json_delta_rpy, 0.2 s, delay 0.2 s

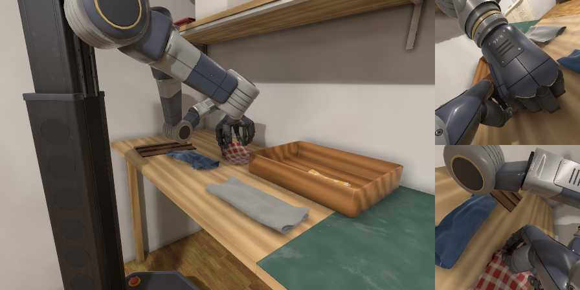R 305 302 810, 7 -10 -99, -58 81 -12, 1, tips 15 42 122, 20 57 125, 4 58 124, -13 54 122, -27 56 109. L 384 352 812, 7 -10 -99, -58 81 -13, 0, tips 16 -42 123, 21 -57 125, 4 -58 125, -13 -53 122, -28 -55 109. Base. Camera 241 -620 1070, 4 96 -27, 100 -3 1

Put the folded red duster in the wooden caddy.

{"right": {"position": {"x": 0.3, "y": -0.7, "z": 2.0}, "rotation": {"roll": -0.2, "pitch": 0.0, "yaw": 0.0}, "grip": 0.00}, "left": {"position": {"x": 0.2, "y": -1.3, "z": 2.6}, "rotation": {"roll": -0.2, "pitch": 0.0, "yaw": 0.0}, "index": {"index_x": -0.3, "index_y": 1.0, "index_z": 0.2}, "middle": {"middle_x": 0.9, "middle_y": 1.2, "middle_z": -0.1}, "ring": {"ring_x": 0.0, "ring_y": 0.9, "ring_z": 0.0}, "little": {"little_x": -0.1, "little_y": 0.9, "little_z": 0.0}}}
